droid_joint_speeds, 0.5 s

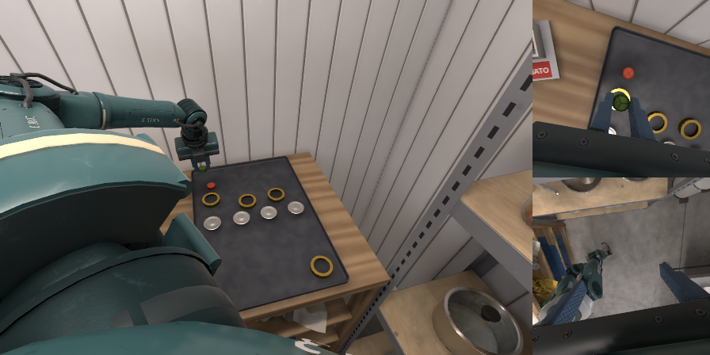R joints 76 140 -43 135 -54 108 -155, 113 -427 437, 0 0 -100, -34 -94 0, 110. L joints 94 97 -118 89 -105 59 66, 318 650 142, 10 24 -97, 92 -39 0, 24. Torso joints 500. Base. Head 50 42. Camera 83 64 634, 48 57 -67, 77 -64 0

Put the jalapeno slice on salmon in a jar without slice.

[0.00, 0.00, -0.01, 0.00, 0.00, 0.00, 0.00, 0.00, 0.07, 0.57, 0.02, 0.05, -0.05, 0.00, -0.31, 0.80, 0.002, 0.000, 0.000, 0.000, 0.00, 0.00]
